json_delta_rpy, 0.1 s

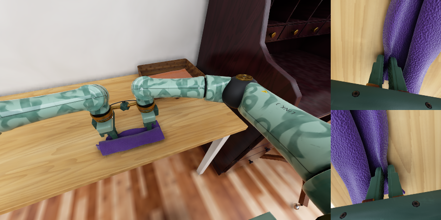R 538 -26 795, -3 2 -100, 100 6 -2, 9. L 533 124 795, -1 -1 -100, -100 -6 1, 10. Base. Head -14 46. Camera 205 -20 1238, 68 -17 -72, -25 -97 0

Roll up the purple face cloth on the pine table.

{"right": {"position": {"x": -0.7, "y": 0.3, "z": 0.1}, "rotation": {"roll": -0.2, "pitch": 0.1, "yaw": 0.0}, "grip": 0.04}, "left": {"position": {"x": -0.7, "y": 0.2, "z": 0.0}, "rotation": {"roll": 0.0, "pitch": -0.1, "yaw": 0.0}, "grip": 0.05}}
